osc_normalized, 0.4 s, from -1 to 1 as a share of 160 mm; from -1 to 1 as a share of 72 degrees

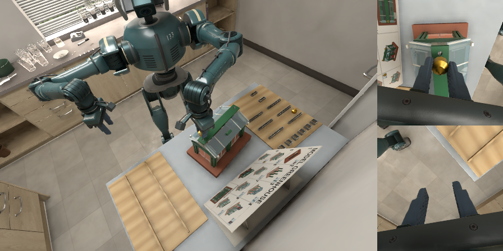R 371 -330 1092, 0 0 -100, 96 -27 0, 40. L 555 16 1076, 0 0 -100, -99 -17 0, 24. Base. Camera 907 -94 1641, -58 11 -81, 36 93 -13

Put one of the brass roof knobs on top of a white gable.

[0.000, 0.000, 0.000, 0.000, 0.000, 0.000, 0.27, 0.005, 0.009, -0.148, 0.000, 0.000, 0.000, 0.99, 0.000, 0.000, 0.000]
